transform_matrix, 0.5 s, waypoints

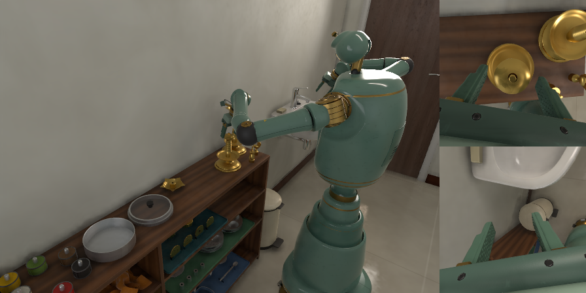R 358 -482 1076, 50 -2 -86, -81 -37 -46, 56. L 535 225 989, 32 -6 -95, -25 -97 -2, 72. Base. Camera -288 1342 1621, 55 -70 -45, -78 -63 2
right matrix: 0.310 -0.806 0.504 0.358 -0.929 -0.369 -0.020 -0.482 0.202 -0.463 -0.863 1.076; gripper: 0.056
left matrix: 0.914 -0.251 0.318 0.535 -0.245 -0.968 -0.060 0.225 0.323 -0.024 -0.946 0.989; gripper: 0.072
base: 0.000 0.000 0.000

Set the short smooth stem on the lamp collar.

right matrix: 0.309 -0.806 0.505 0.357 -0.929 -0.369 -0.020 -0.482 0.202 -0.463 -0.863 1.076
left matrix: 0.749 -0.620 0.234 0.496 -0.636 -0.772 -0.008 0.172 0.186 -0.143 -0.972 1.018; gripper: 0.052
